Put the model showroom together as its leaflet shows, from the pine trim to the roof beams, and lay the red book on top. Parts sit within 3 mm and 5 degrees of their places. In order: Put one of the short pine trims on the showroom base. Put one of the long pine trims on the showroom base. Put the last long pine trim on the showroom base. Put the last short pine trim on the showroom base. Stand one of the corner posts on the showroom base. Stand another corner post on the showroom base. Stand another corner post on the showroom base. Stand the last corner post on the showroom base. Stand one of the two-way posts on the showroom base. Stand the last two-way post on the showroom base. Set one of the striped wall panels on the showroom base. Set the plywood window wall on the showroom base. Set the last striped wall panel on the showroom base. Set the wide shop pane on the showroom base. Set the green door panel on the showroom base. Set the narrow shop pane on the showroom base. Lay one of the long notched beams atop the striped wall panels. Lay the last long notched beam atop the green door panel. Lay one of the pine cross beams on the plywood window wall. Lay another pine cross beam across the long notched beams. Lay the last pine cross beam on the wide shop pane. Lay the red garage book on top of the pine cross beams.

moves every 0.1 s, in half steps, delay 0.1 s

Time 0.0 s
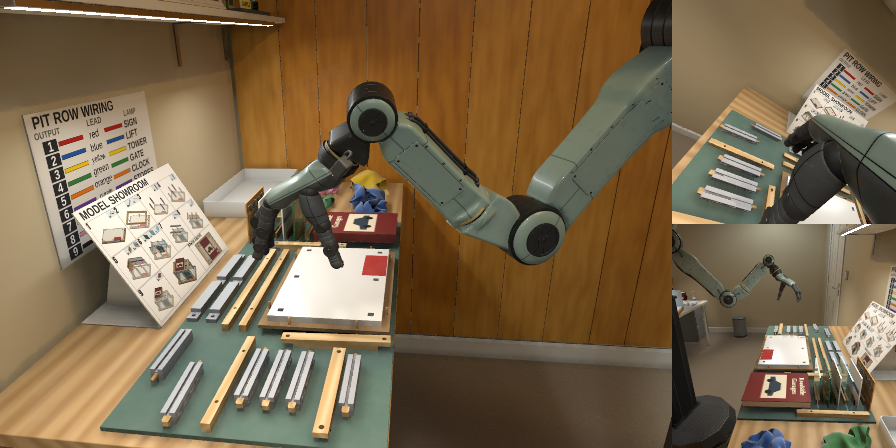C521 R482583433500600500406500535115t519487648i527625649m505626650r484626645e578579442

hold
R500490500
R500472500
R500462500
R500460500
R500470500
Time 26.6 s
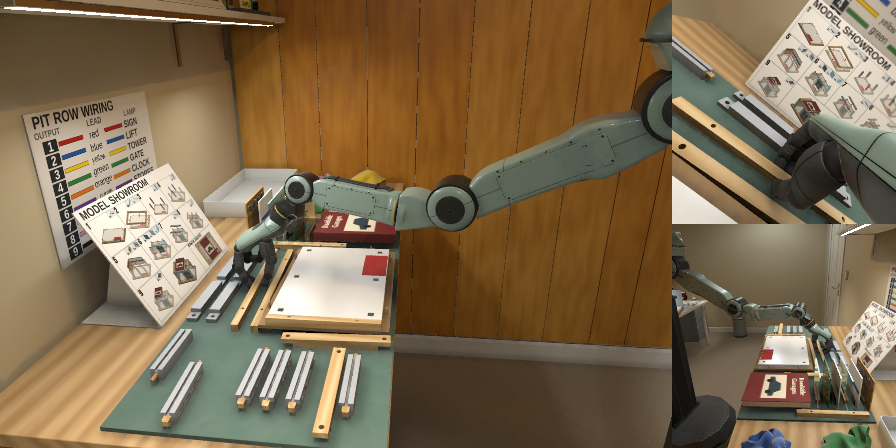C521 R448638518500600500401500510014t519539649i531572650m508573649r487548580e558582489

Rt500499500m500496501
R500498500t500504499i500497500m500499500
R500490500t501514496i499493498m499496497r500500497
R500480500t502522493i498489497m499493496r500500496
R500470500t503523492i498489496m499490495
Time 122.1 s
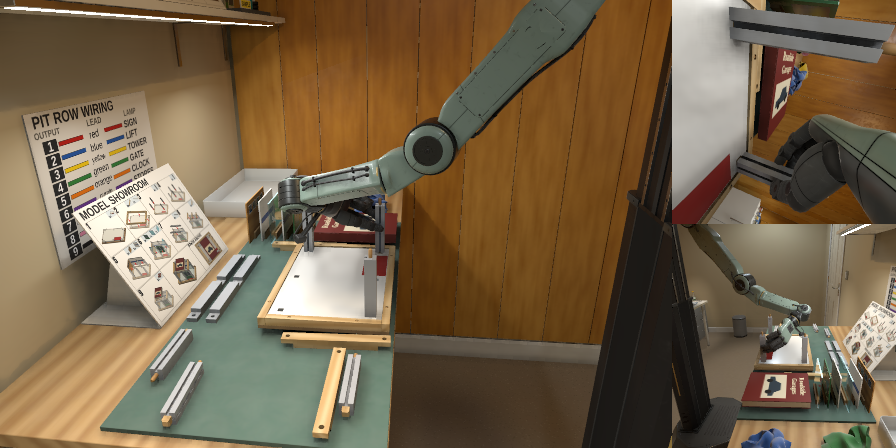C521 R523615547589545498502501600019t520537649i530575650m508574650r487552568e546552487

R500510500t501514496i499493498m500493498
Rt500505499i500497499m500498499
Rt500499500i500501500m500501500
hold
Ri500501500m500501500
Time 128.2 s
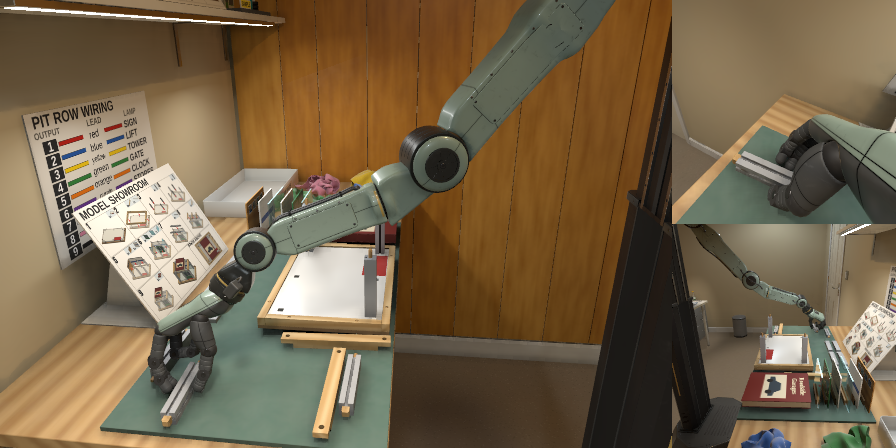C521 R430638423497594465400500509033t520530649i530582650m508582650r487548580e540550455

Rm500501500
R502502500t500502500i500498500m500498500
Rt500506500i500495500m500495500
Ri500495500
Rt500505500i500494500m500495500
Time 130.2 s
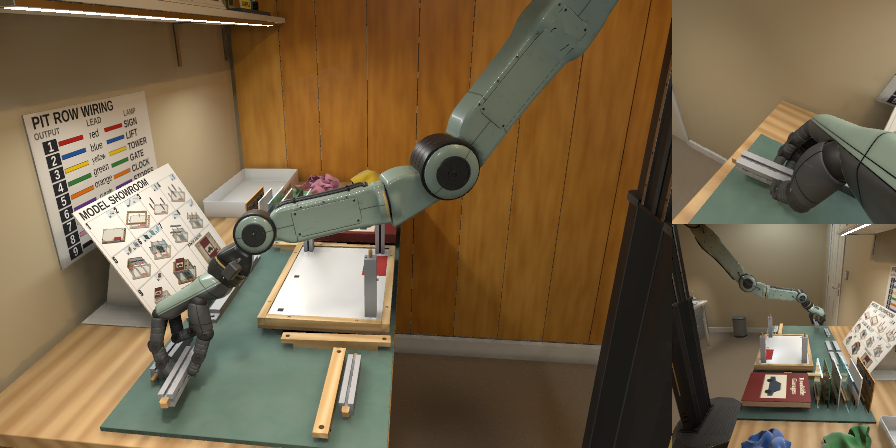C521 R431628423497594466400500509019t520537648i531574650m509575650r487550569e545554455

Rr500502499
hold
hold
R505484505505496503500
R510466511509492507500
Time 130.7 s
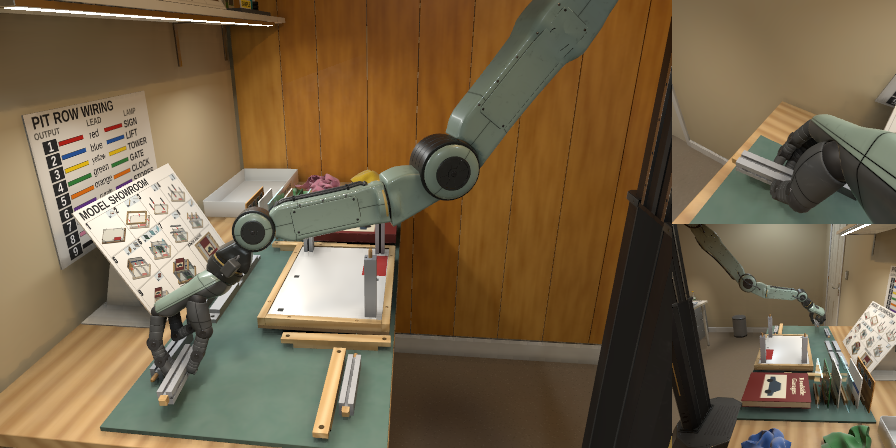C521 R431627423496594467400499508019t520537648i531574650m509575650r487552568e546555456

R517448518514488512500
R522434523519484515500t503523492i498488496m499489495
R524426527521480517500t503526492i498487496m499488495
R524424527521480517500t504527490i498486495m499487494
R526426526523480517500
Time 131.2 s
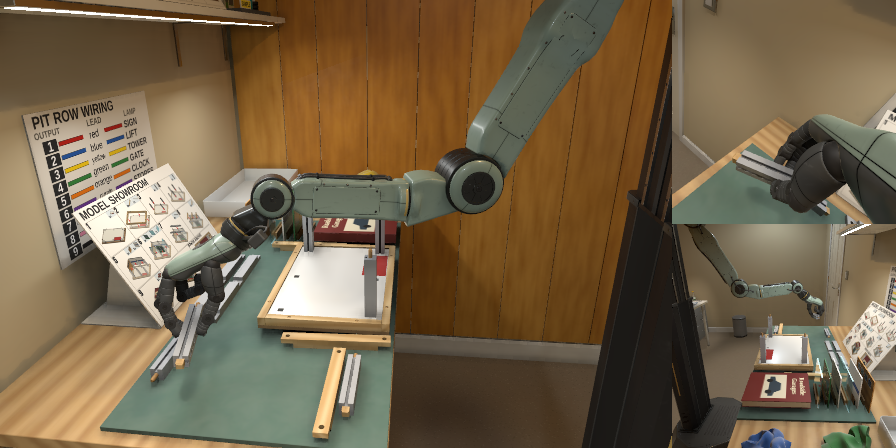C521 R436609431486597482402484491018t520538648i531574650m508575650r487552568e559562458

R527428528523478517500
R525430529523478519500
R525434529523480519500
R527444528523480517500
R527454528523478517500
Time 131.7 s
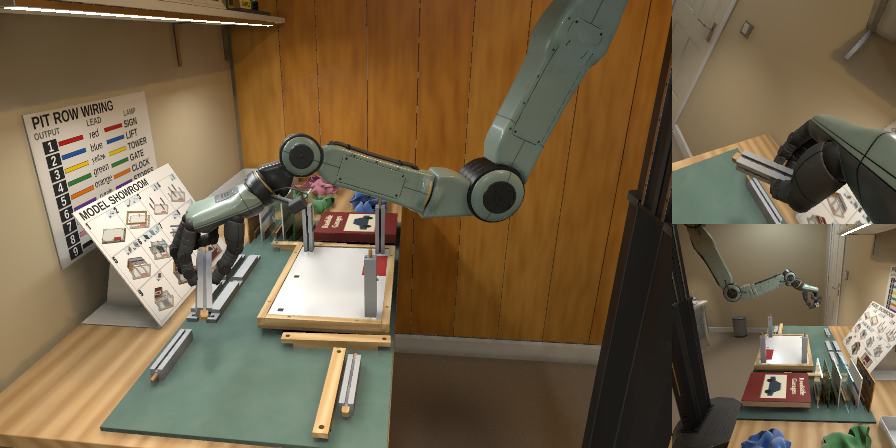C521 R443590439470595500410471468018t520538648i531574650m509575649r487552568e568567460

R527470530523478517500
R525484531523480519500
R525496529523480519500
R527502530523480519500
R527502530523480517500t502520493i498488496m499490496
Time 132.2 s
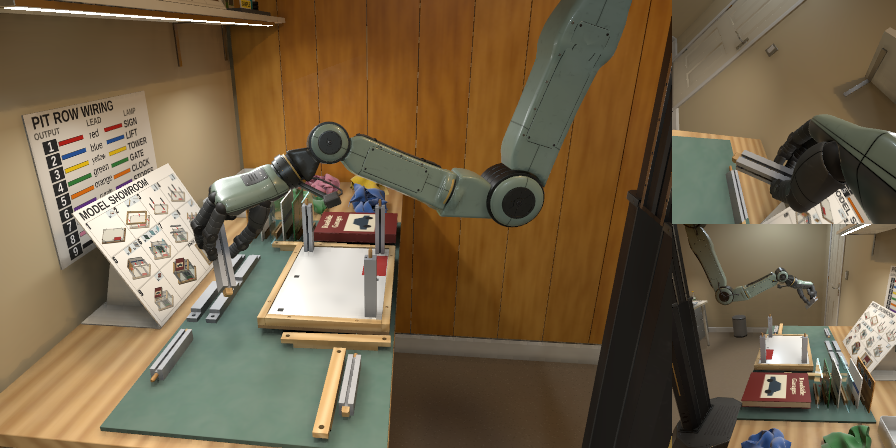C521 R449586448452587512425466444018t520538648i531574650m509575649r487552568e579570463

R525502531523480517500t502521493
R525504531523480519500t502518495i498490497m499491497
R527504532523480519500t503522493i498488496m499490496
R527504530523480519500t503521494i498489497
R525504531523480519500t502519494i498490497m500492496
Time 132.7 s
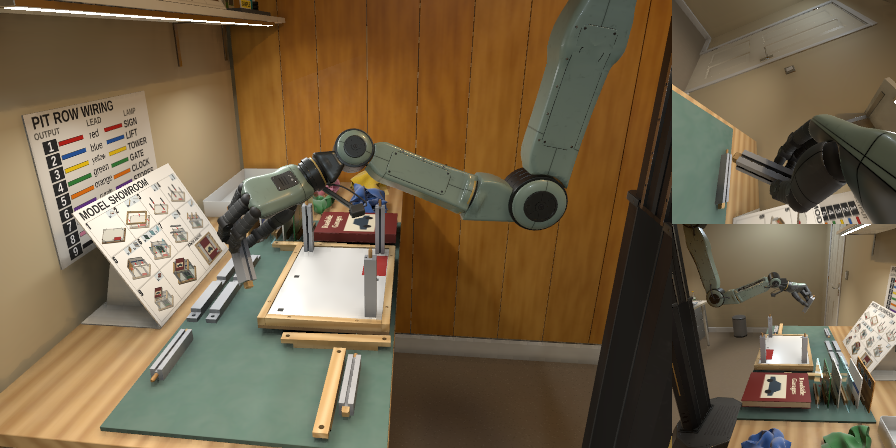C521 R456586457434573519444469423019t520537648i531574650m508575649r487552568e591573465

R525504533523480519500t502520494i498489497m500491496
R525504533523480517500t502519494
R525506533523480517500m499492497
R525510535523480519500
R525522533523480519500t502522493i498488496m499491496
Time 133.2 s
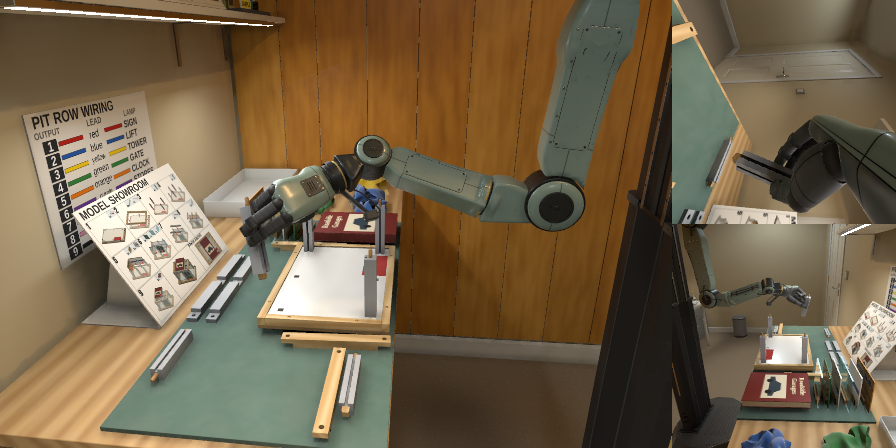C521 R462587466419555518465479409019t520537648i531574650m508575649r487552568e599573465

R525540533523482519500t502521493
R523560531521482517500t502519494i499489496
R521578529521482515500m500492497
R518582526518486513500
R515578520516490510500
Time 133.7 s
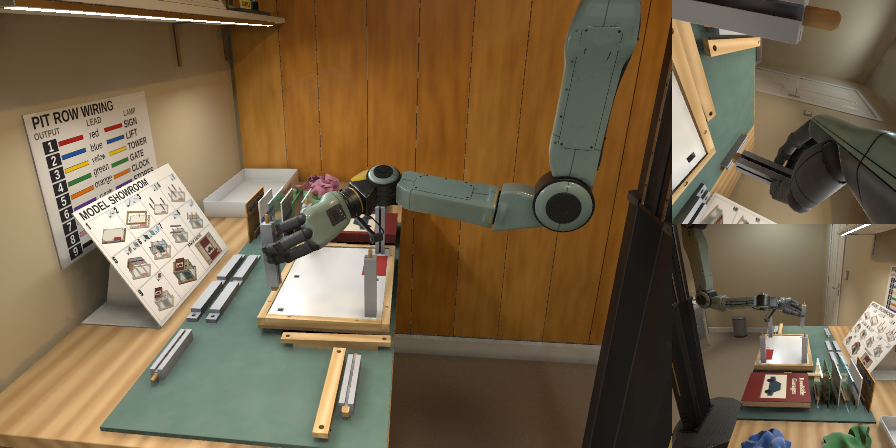C521 R468603474408538512484493402019t520537648i531574650m508575649r487552568e603574464

R510558513511494506500i498490497
R505536507505496503500
R500518502
R500506500502500498500
hold
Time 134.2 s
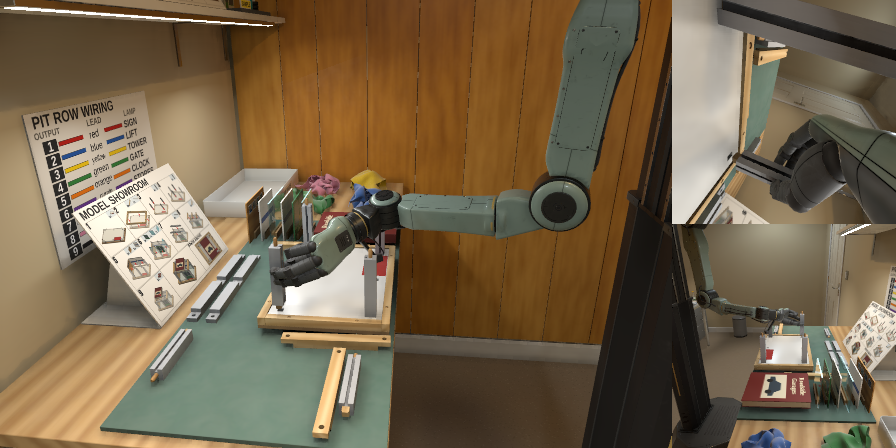C521 R469612476407534511487497401019t520537648i531574650m509575649r487552568e602574465

hold
R500500500
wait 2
R500502502
R500506502502498500500
R500508500
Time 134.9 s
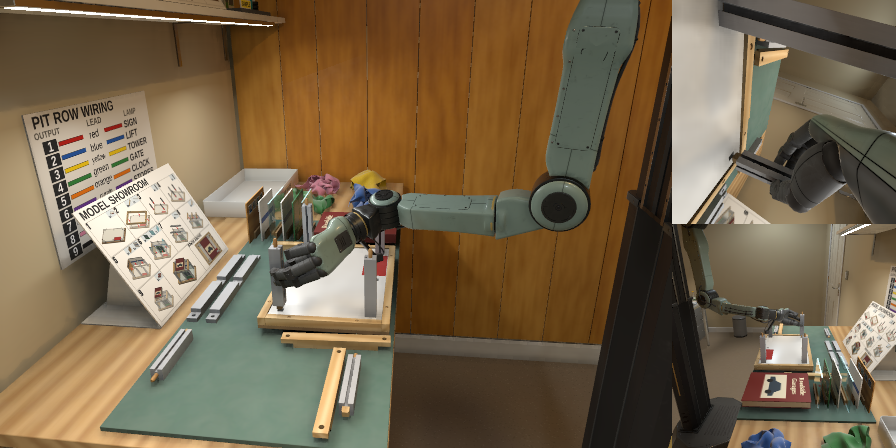C521 R469613476407535511488498401019t520537648i531574650m509575649r487552568e601574465

R500506500
R500506500
R500506500
R500506500
R500506500
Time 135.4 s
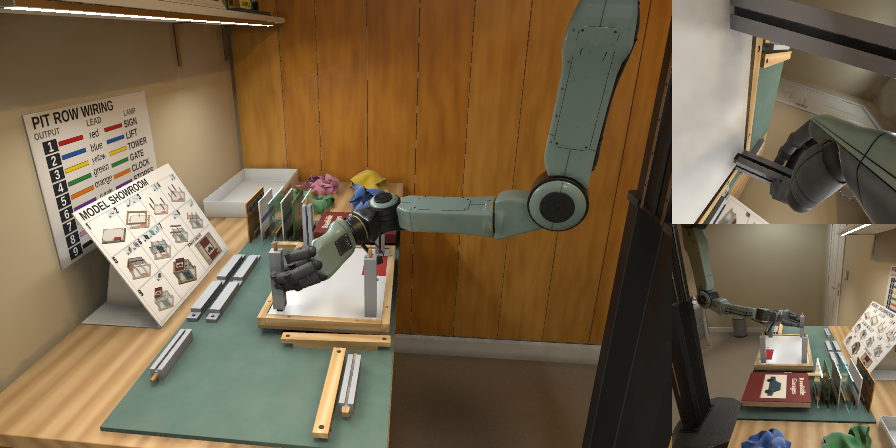C521 R469615476407535511488498401019t520537648i531574650m509575649r487552568e601573465

hold
hold
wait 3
R500504500
R502508500t501514496i499492497m499494497
R502506500t500505499i500497499m500498499
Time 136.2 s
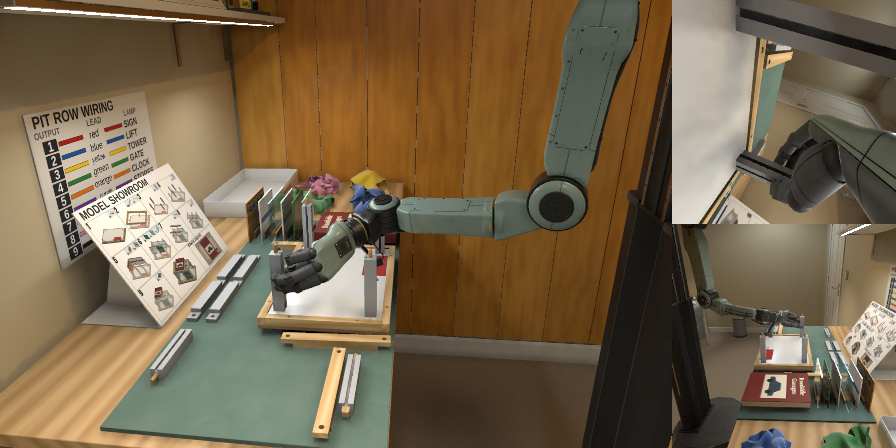C521 R469616476407535511488498401019t520537648i531574650m508575649r487552568e601573465

R500502500t500499500i500501500m500501500
hold
Ri500501500m500501500
Rt500499500i500501500m500501500
Rt500498500i500503500m500503500
Rt500493500i500507500m500506500r500498503
Rm500506500r500497507
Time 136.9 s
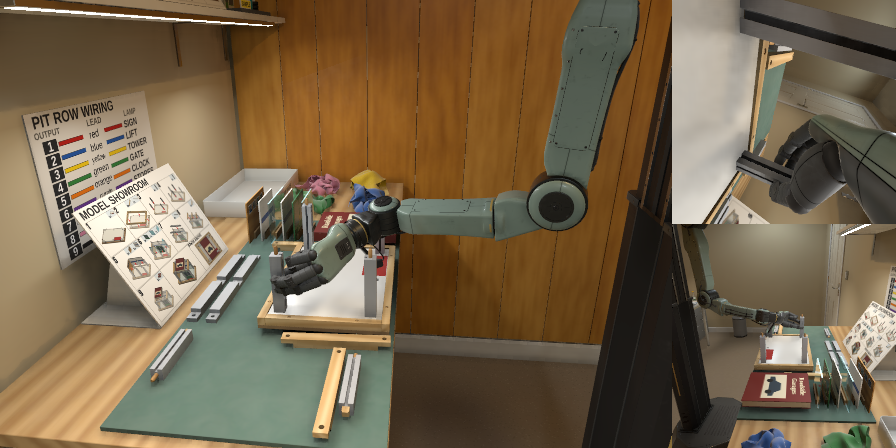C521 R469616476407535511488498401026t520533649i531578650m508578650r487552568e601573465

Rt500496500r500497508
Rr500498507
Rr500499505
hold
Rr500500502
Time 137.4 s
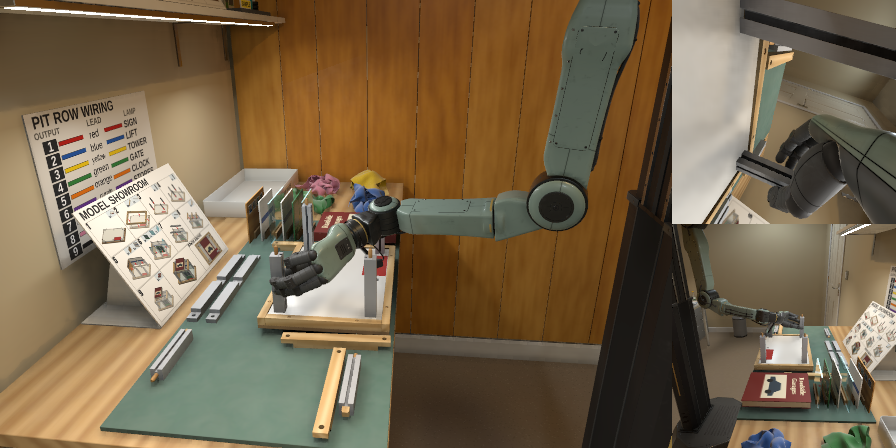C521 R469616476407535511488498401036t520528649i531583650m508583650r487548578e601573465

hold
hold
R510492498
R520484499
R528468496
R527450494500502498500
